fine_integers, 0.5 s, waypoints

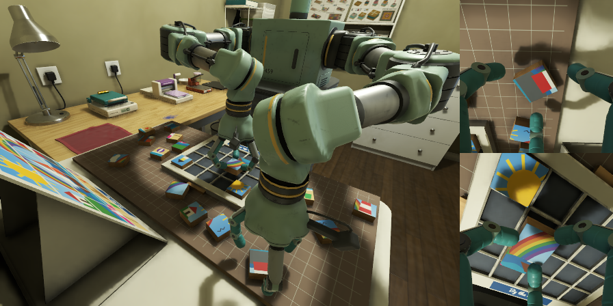R 465 85 58, 0 -1 -100, 7 -100 1, 45, tips 0 -29 135, 28 13 133, -28 14 133. L 636 284 50, -1 -1 -100, 82 57 -2, 80, tips 0 48 146, 42 -24 146, -42 -24 146. Base. Camera 845 359 377, -68 -52 -52, -63 78 4
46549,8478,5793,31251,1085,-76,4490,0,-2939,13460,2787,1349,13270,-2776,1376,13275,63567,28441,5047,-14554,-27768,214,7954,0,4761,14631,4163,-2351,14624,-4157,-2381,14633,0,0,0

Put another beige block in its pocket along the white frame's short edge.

46662,8375,5533,31217,1145,-28,3030,0,-2467,13307,1387,1049,12570,-1381,1055,12574,63540,28175,4683,-14553,-27771,215,7853,0,4465,14530,3927,-2263,14525,-3921,-2244,14534,12,-12,-2
